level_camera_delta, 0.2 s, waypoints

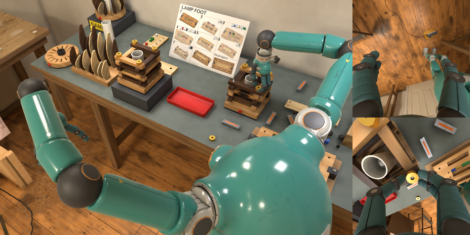R 310 926 1047, 0 100 -1, 44 -1 -90, 27, tips 0 -22 145, 12 22 146, -12 22 147. L -391 754 601, 0 100 1, 84 -1 54, 126, tips 0 75 145, 12 -74 147, -12 -74 147. Base. Camera 1112, -4 73 69, 100 5 0

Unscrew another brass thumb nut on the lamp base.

R501499500500557500504t500498500i500502500m500502500 B500500500
